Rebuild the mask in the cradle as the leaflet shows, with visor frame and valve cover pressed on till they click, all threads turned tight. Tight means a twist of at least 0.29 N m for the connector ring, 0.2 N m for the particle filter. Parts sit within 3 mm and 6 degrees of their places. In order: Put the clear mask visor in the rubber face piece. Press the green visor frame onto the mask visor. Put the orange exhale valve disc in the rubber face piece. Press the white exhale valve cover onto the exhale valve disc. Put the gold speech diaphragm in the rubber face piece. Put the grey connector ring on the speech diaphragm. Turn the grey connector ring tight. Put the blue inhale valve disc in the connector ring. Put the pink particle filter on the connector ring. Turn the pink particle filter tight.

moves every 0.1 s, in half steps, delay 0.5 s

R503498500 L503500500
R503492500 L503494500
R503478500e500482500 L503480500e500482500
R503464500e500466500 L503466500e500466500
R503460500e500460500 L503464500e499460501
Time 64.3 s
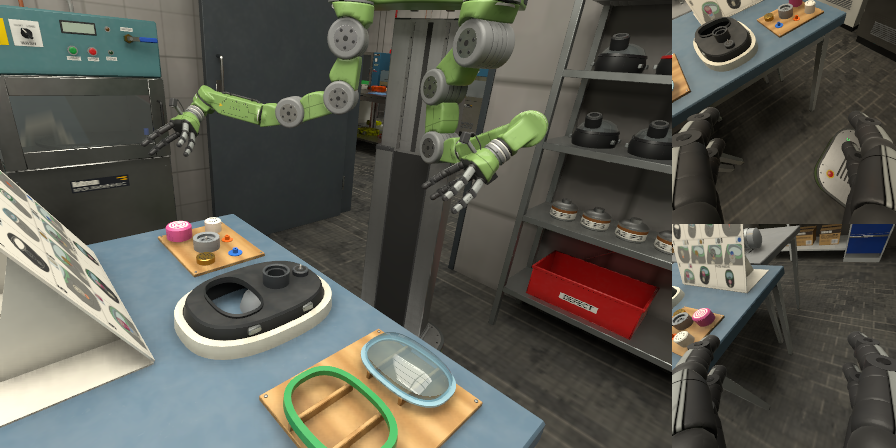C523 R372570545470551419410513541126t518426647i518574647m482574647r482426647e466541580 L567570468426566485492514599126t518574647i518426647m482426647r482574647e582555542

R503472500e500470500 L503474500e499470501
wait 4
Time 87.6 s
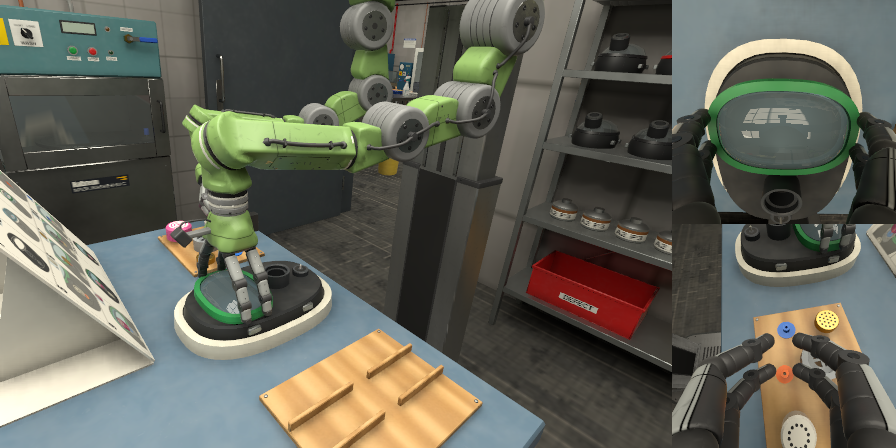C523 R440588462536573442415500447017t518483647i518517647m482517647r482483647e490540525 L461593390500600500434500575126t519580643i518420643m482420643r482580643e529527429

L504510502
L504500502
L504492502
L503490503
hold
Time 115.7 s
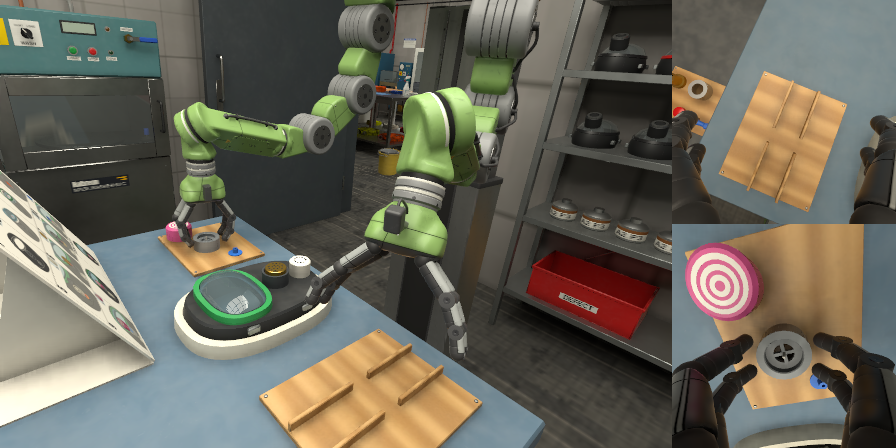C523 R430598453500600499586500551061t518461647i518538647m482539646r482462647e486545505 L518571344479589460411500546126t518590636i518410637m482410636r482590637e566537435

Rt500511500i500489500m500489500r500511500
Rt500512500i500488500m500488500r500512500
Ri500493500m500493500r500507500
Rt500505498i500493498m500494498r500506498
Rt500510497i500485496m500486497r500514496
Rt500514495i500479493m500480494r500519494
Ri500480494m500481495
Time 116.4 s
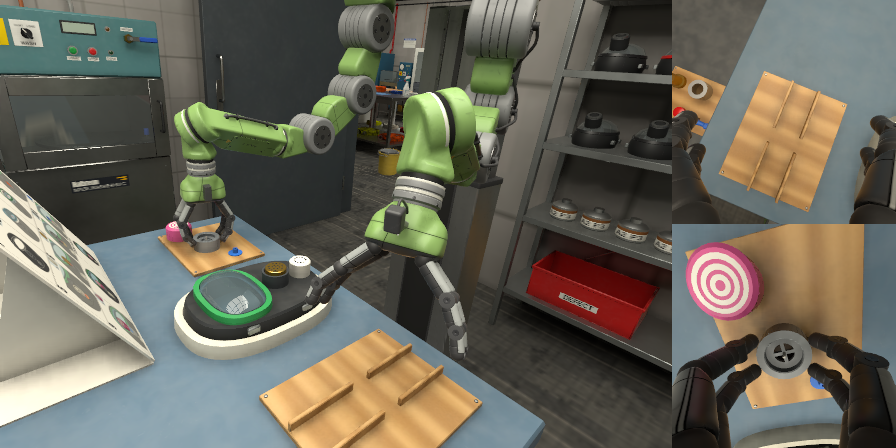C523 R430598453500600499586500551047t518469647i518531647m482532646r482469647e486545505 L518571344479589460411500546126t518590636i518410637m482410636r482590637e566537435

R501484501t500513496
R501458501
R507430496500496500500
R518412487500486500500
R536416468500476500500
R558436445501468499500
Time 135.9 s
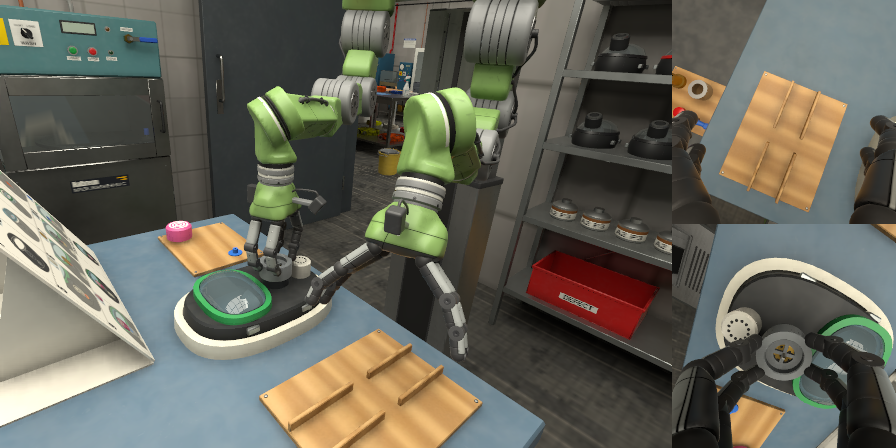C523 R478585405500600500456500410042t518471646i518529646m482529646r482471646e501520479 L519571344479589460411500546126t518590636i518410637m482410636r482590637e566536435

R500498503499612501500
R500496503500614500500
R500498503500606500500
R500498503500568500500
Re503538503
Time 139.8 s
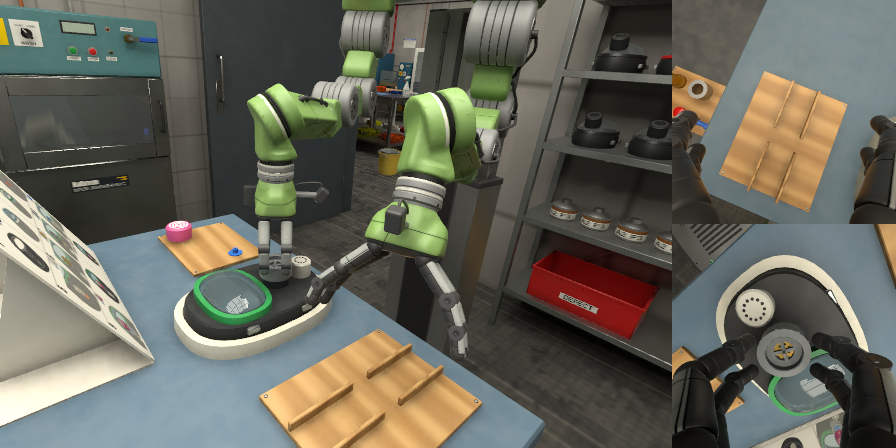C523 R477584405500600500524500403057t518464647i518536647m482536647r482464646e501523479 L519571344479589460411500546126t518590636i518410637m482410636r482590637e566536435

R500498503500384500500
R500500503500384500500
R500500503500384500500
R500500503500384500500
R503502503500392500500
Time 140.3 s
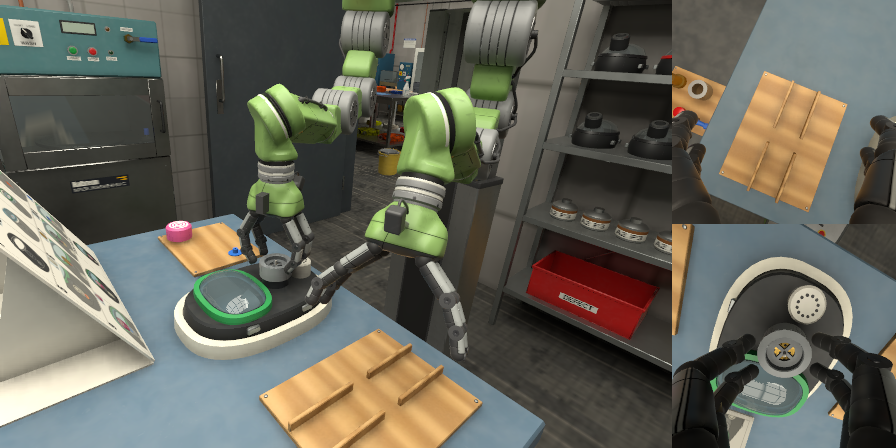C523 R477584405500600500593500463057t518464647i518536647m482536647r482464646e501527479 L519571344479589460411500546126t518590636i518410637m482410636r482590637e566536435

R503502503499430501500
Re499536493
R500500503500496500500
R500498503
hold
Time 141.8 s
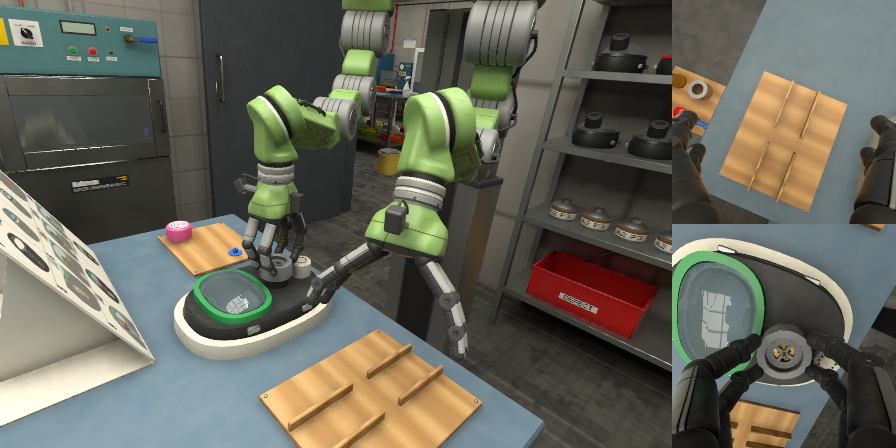C523 R478584405500600500550500587045t518470647i518531647m482530647r482469647e500531478 L519571344479589460411500546126t518590636i518410637m482410636r482590637e566536435

R500498503497618500500
R500498503499616499500
R500498503500618500500
R500498503500618500500
R500498503499618501500e499490499
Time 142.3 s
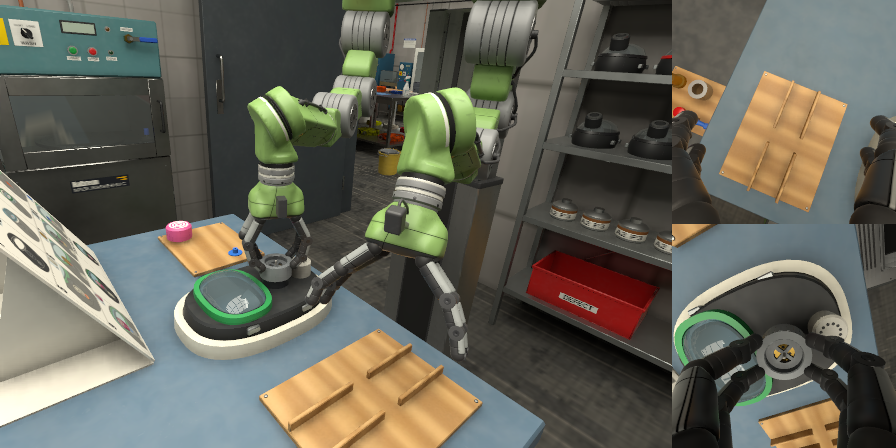C523 R478585405500600500597500524042t519471646i518529646m482529646r482471646e501528478 L519571344479589460411500546126t518590636i518410637m482410636r482590637e566536435

R500498503500618500500
R500498503500618500500
R500498503497618500500
R500498503499618501500
R500498503500618500500
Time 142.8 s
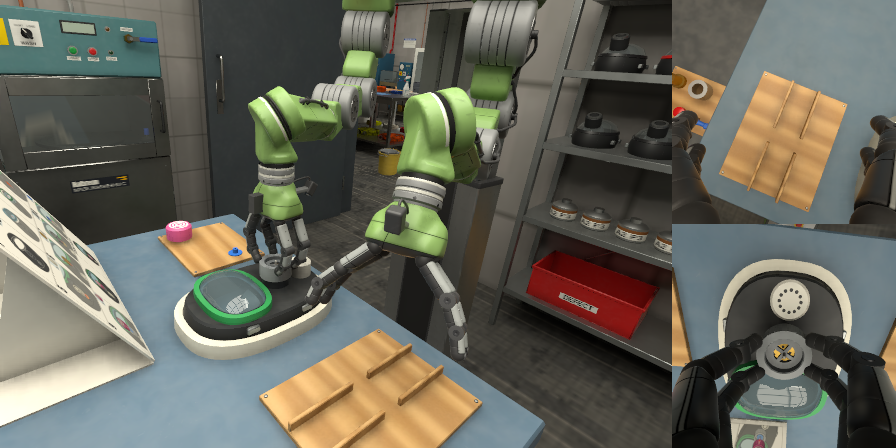C523 R478585405500600500568500426042t519471646i518529646m482529646r482471646e501523479 L519571344479589460411500546126t518590636i518410637m482410636r482590637e566536435

R500498503500616500500
R500498503497616500500
R500498503499618501500
R500498503500618500500
R500498503500614500500
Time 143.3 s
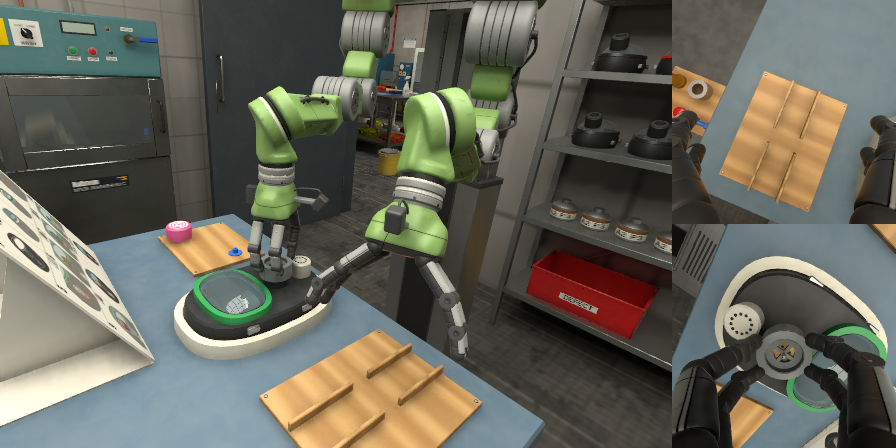C523 R478585405500600500468500405042t519471646i518529646m482529646r482471646e501519479 L519571344479589460411500546126t518590636i518410637m482410636r482590637e566536435

R500498503499598501500
R498498504499576501500
R498498507500546500500
R498498504500520500500
Rm500484495r500516496
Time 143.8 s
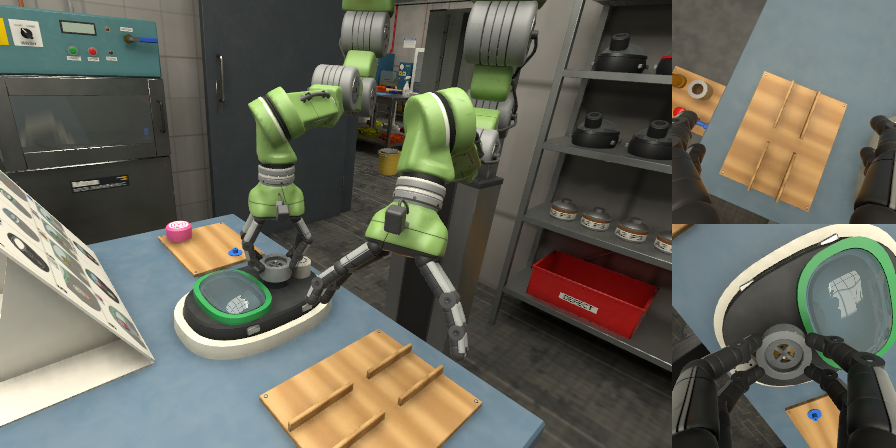C523 R478585405500600500402500481042t519471646i518529646m482529646r482471646e501513478 L519571344479589460411500546126t518590636i518410637m482410636r482590637e566536435

hold
R498498504500508500500
R498498504500526500500
R498498504500544500500
R498498504500538500500
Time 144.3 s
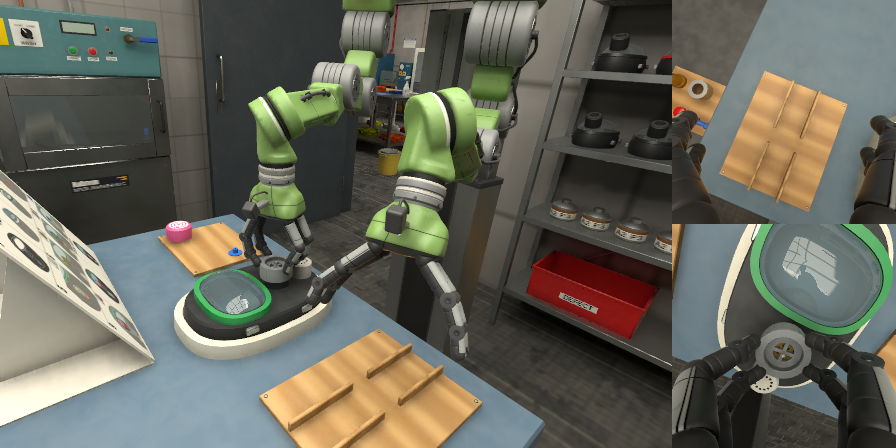C523 R478585405500600500406500535043t519470646i518529646m482528646r482472646e501512478 L519571344479589460411500546126t518590636i518410637m482410636r482590637e566536435

hold
hold
hold
R498498504500504500500t500507498i500491498m500492498r500509498
R498498504500500500500t500499500i500499500m500499500r500501500
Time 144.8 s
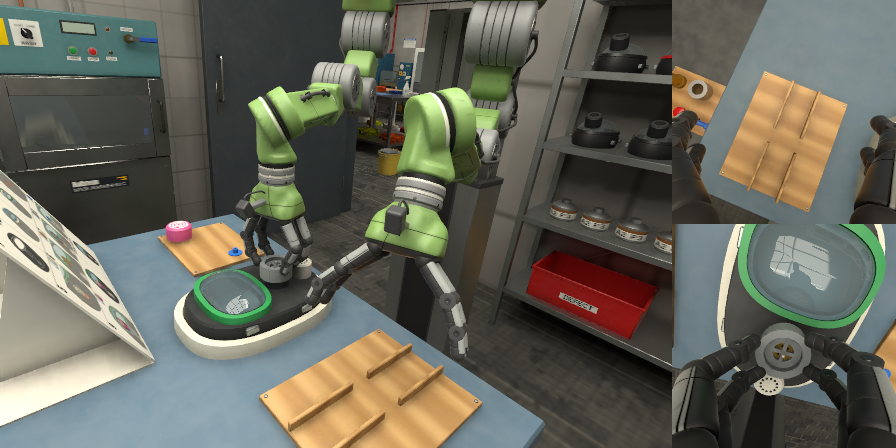C523 R478585405500600500412500547043t518470646i518528646m482528646r482472646e501512478 L519571344479589460411500546126t518590636i518410637m482410636r482590637e566536435

Ri500501500m500501500r500499500
Rt500499500i500502500m500502500r500499500
Rt500499500i500502500m500502500r500499500
Rt500499500i500503500m500503500r500498500
R499488501t500496500i500506500m500506500r500495500
R500478503t500496500i500505500m500506500r500494500
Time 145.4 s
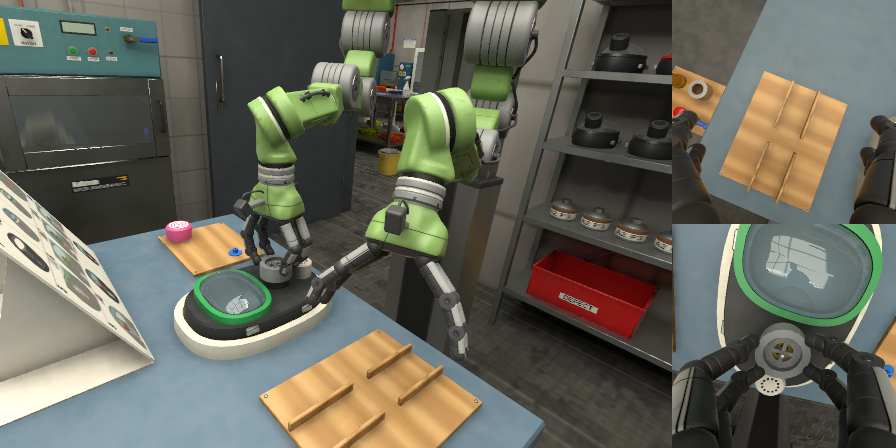C523 R478585405500600500414500551046t518467646i518529646m482528646r482470646e501512478 L519571344479589460411500546126t518590636i518410637m482410636r482590637e566536435

R501474501t500498500r500495500
R503478503t500501500r500498500
Rt500501500e501540501
R501494504r500501500
hold
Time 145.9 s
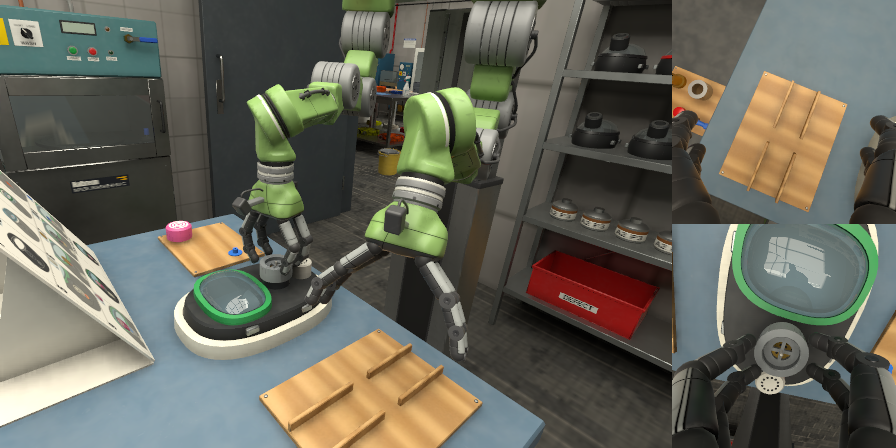C523 R477584405500600500415500552053t518465647i518533646m482532646r482467646e500512478 L519571344479589460411500546126t518590636i518410637m482410636r482590637e566536435

hold
Re500546503
Re500546503
hold
hold
R489492518494502505500t500506500i500495500m500495500r500506500
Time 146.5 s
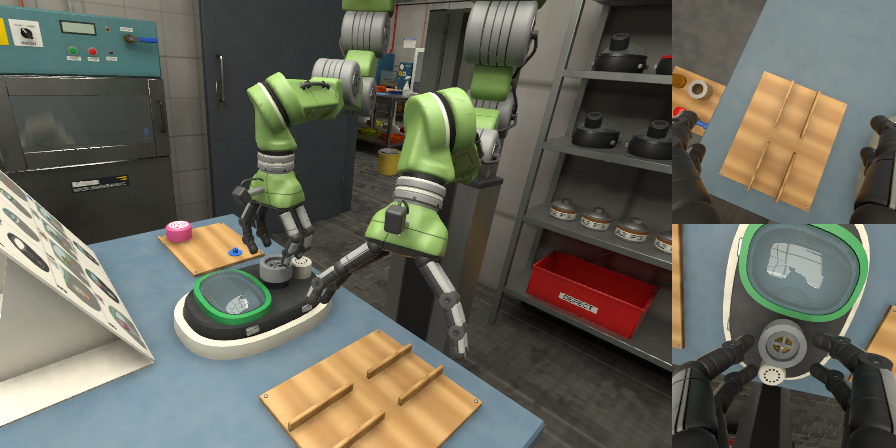C523 R477580405500600500415500552057t518463647i518536646m482536646r482463646e501510478 L519571344479589460411500546126t518590636i518410637m482410636r482590637e566536435

R475484535490504509500t500511500i500489500m500489500r500511500
R461484559485504510500t500512500i500488500m500488500r500512500
R449488575484504512500t500512500i500488500m500488500r500512500
R441494582482506513500t500512500i500488500m500489500r500512500
R439498581482506513500t500502500i500497500m500498500r500503500
R439502581482506516500t500506498i500491497m500491497r500510497
R440508583481506517500t500503500i500496500m500496500r500504500
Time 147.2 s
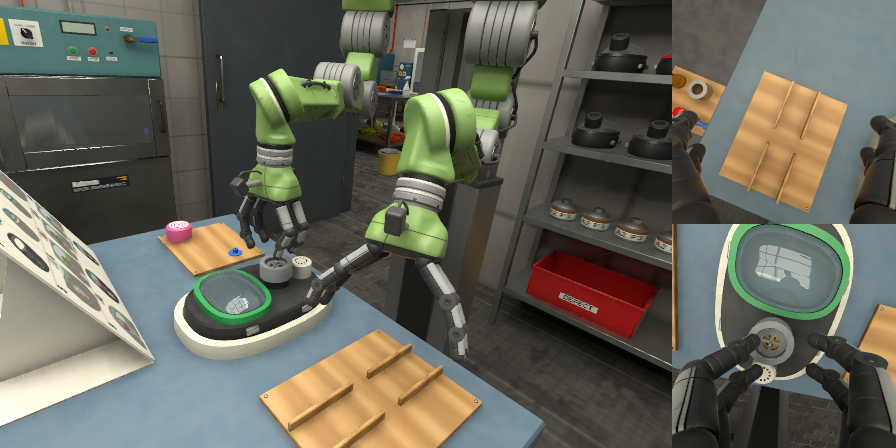C523 R474578409496600495416499554042t518471647i518530647m482529646r482470647e501512484 L519571343479589460411500546126t518590636i518410637m482410636r482590637e566536435

R441520582481506514500m500497501
R445532576481506514500t500499501i500501501m500501501r500499501
R457552563482506513500t500506498i500492497m500492497r500509497
R467566548482504513500t500501500i500499500m500499500r500501500
R481564527484504512500i500501501r500499501
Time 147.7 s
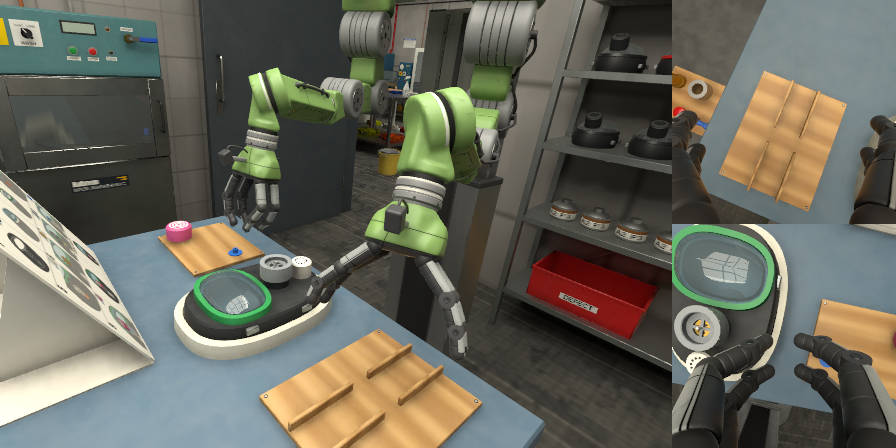C523 R460577427485597480418499558020t518482646i518518646m482519646r482482646e505521508 L519571344479589460411500546126t518590636i518410637m482410636r482590637e566536435

R494550514487504509500t500497501
R500528506493502507500
hold
R503500500499500501500
R501500501
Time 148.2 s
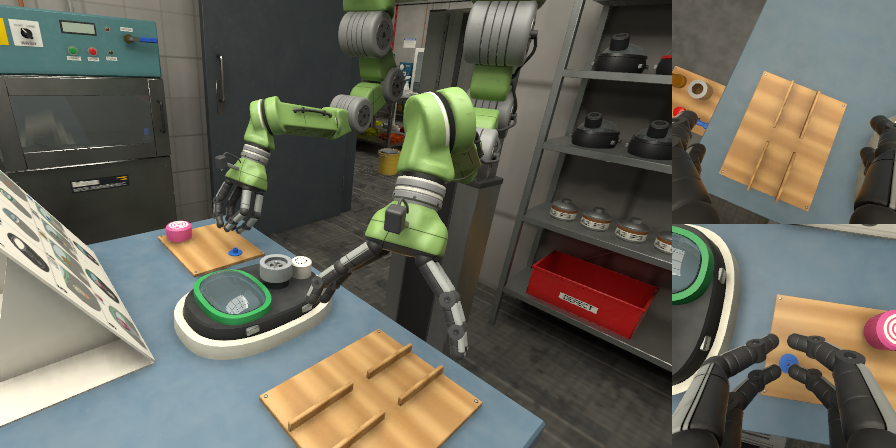C523 R446588445471589464421500562009t518487646i518512645m482513645r482488645e512533527 L519571344479589460411500546126t518590636i518410637m482410636r482590637e566536435

R501502501
R501514501
R501526501
R501528501499500499500
R501522501
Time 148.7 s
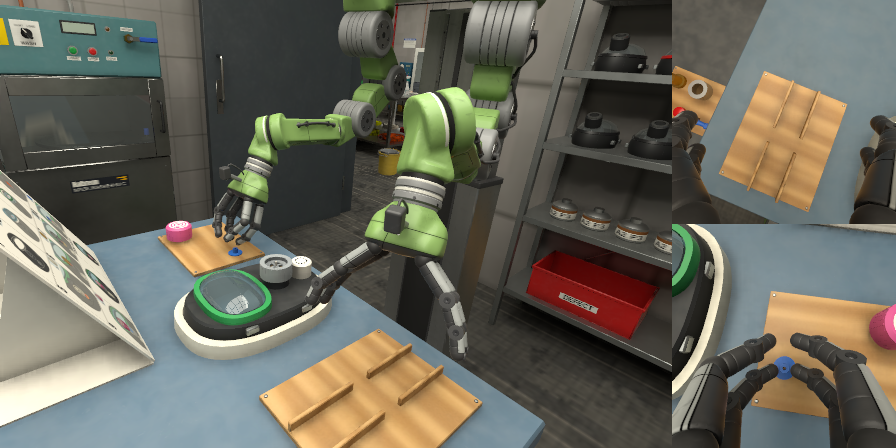C523 R446593445467586460422500563014t518485647i518514647m482514646r482486647e515536531 L519571344479589460411500546126t518590636i518410637m482410636r482590637e566536435

R501514501
R501504501
hold
hold
Rt500505500i500495500m500496500r500504500
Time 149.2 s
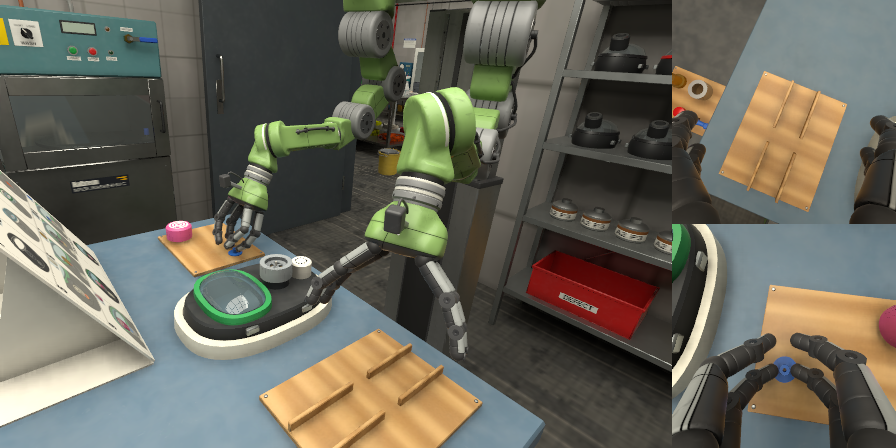C523 R446598445468586460422500563014t518485647i518514647m482514646r482486647e514538530 L519571344479589460411500546126t518590636i518410637m482410636r482590637e566536435

hold
Rt500505500i500495500m500499500r500505500
Rt500505500i500495500m500501500r500499500
Rt500505500i500495500r500499500
Rt500503500i500497500m500499500r500501500
R503488503t500502498i500495497m500494498r500507498
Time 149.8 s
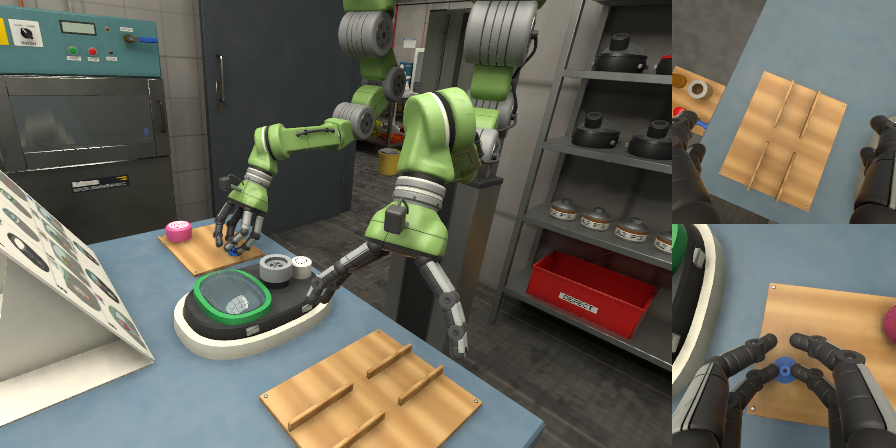C523 R446599445468586460422501563009t518488647i518513647m482514646r482487647e514538530 L519571344479589460411500546126t518590636i518410637m482410636r482590637e566536435

R503462503500498500500t500504497i500492496m500491497r500510497
R504430496500492500500t500502499i500496498m500495499r500506498
R512408487501486499500
R525404467501480499500m500495498
R540416446503476500500t500502499m500495498
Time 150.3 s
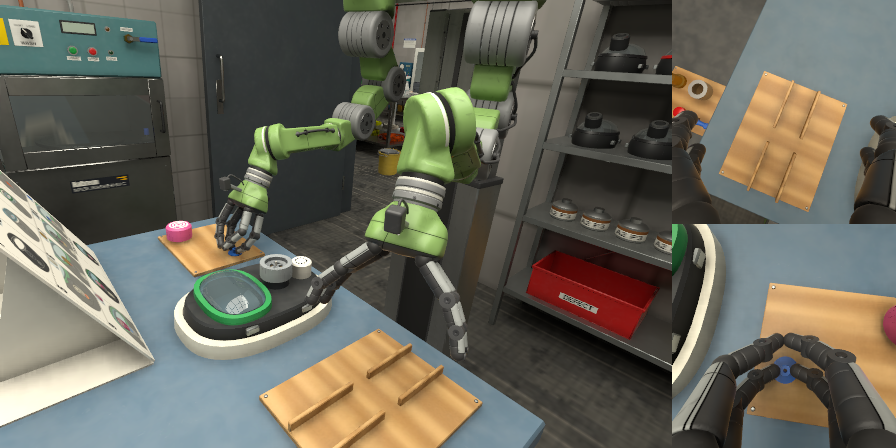C523 R446599445468586460422501563000t518493647i518507647m482514646r482488646e514538530 L519571344479589460411500546126t518590636i518410637m482410636r482590637e566536435

R553442427503474500500
R563468414501472499500
R566484409500470497500
R568492410499470499500
R566498412497470500500
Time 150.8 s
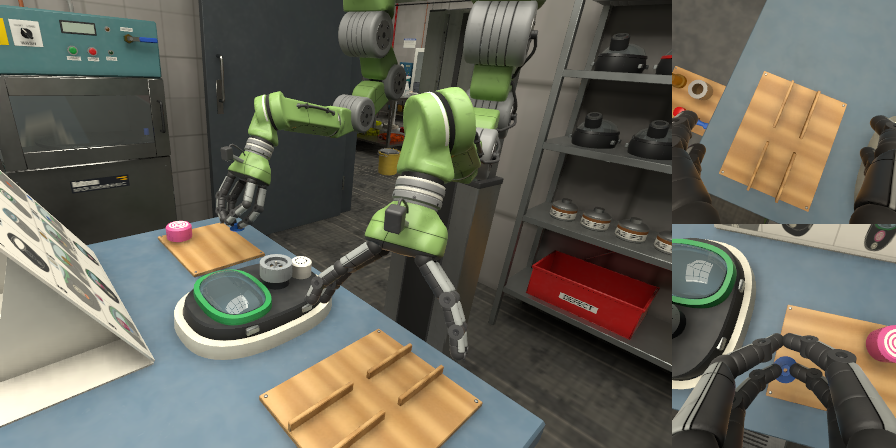C523 R450580440473586457416500554000t518493646i518506646m482513646r482489646e514533529 L519571344479589460411500546126t518590636i518410637m482410636r482590637e566536435

R566502412497472500500
R558506424497476500500
R545512442496478501500
R527514468496484501500
R511506488497492500500
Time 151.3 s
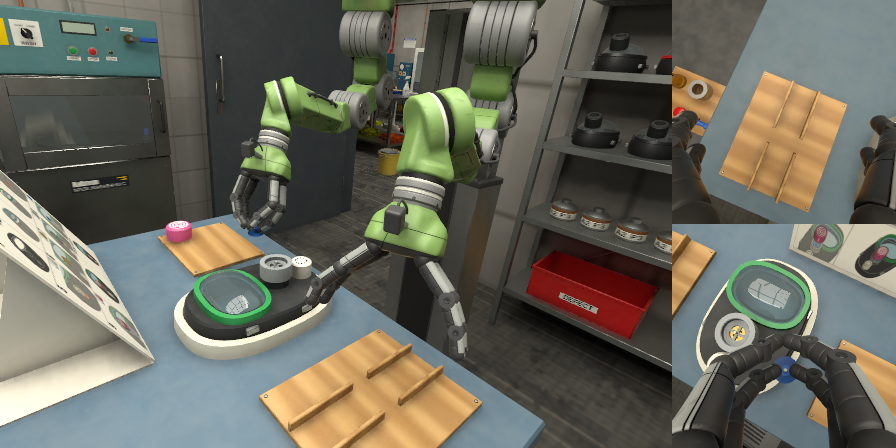C523 R466574417484587453405500531000t518493646i518506646m482513646r482489646e509529517 L518571344479589460411500546126t518590636i518410637m482410636r482590637e566536435

R503500500
hold
Re497552497
hold
hold
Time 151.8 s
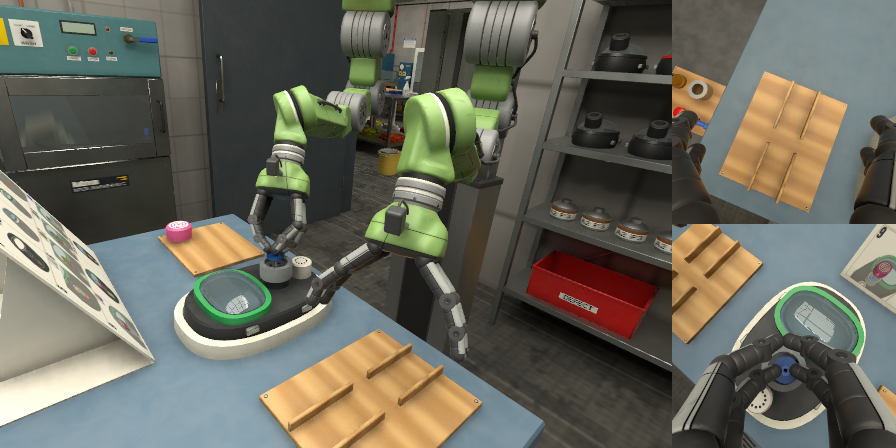C523 R477577401493586449401499513000t518493646i518506646m482513646r482489646e508529506 L519571343479589460411500546126t518590636i518410637m482410636r482590637e566536435

hold
R500500503
hold
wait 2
R503504503497500500500
R501508504496500498500
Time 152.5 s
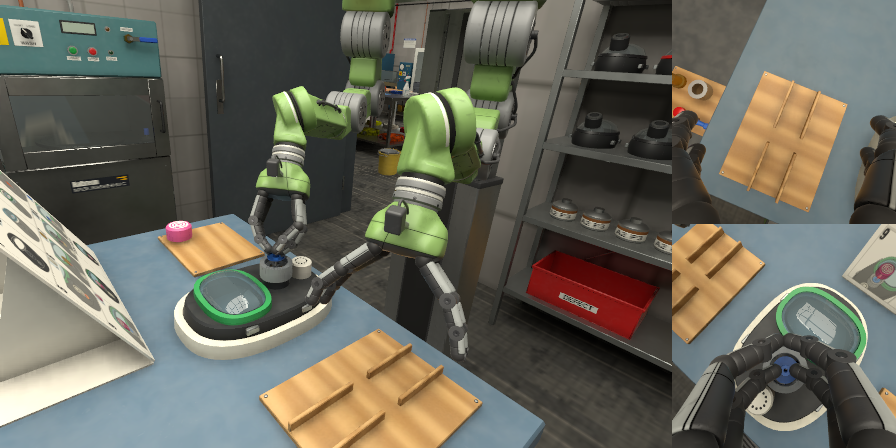C523 R478576401493586449401500513000t518493646i518506646m482513646r482489646e508529506 L519571344479589460411500546126t518590636i518410637m482410636r482590637e566536435

R501512504
R501512504
R501512504
R500512503
hold
hold
